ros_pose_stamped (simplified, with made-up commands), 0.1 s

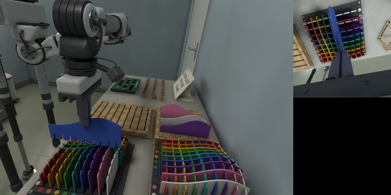R 601 -318 164, 0 0 -100, 1 -100 0, 2. Base. Camera 768 -636 397, -6 90 -43, 99 11 10
pose: {position: {x: 0.6013, y: -0.3184, z: 0.1643}, orientation: {x: -1.000, y: -0.006, z: -0.001, w: 0.001}}
gripper: {position: 0.0022}
base: {forward: 0.0000, left: 0.0000, turn_left: 0.000}

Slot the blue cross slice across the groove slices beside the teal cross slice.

pose: {position: {x: 0.6003, y: -0.3182, z: 0.1610}, orientation: {x: -1.000, y: -0.005, z: 0.000, w: 0.001}}
gripper: {position: 0.0002}
base: {forward: 0.0001, left: -0.0001, turn_left: 0.000}
